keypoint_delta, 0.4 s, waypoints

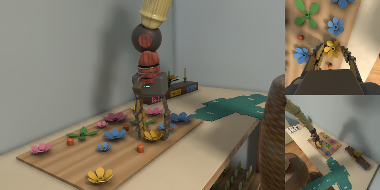R 21 309 741, 4 99 10, 93 0 -36, 63. Base. Camera 350, -1 26 97, 100 5 0

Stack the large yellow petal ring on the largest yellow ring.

R500477503494501502508500498 B500500500
